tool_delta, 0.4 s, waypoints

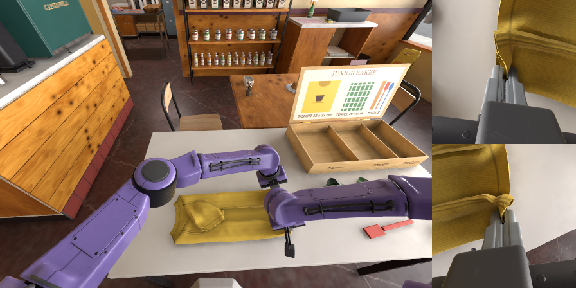R 249 608 199, 39 92 7, 92 -39 4, 4. L 240 609 336, 39 92 -3, -92 39 -6, 5. Base. Head 0 46. Camera 654, 0 72 70, 100 0 0

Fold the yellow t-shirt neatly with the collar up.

R500497488500500500496 L501503488500500500502 B500500500
